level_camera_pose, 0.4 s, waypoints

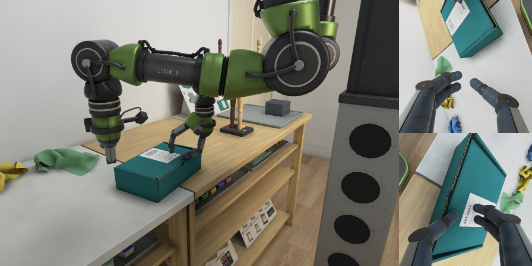R -68 338 805, -60 80 0, -80 -60 -1, 26, tips 0 -22 145, 12 22 147, -12 22 146. L -221 248 612, -24 74 63, 27 67 -69, 14, tips 0 16 145, 12 -15 146, -12 -15 146. Base. Camera 436, 0 32 95, 100 1 0
R483584451440580500420440499026t500500500i500500500m500500500 L445562403476574563527567431014t500500500i500500500m500500500 B500500500

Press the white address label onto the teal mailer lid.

R485586450441581500419441499042t500484503
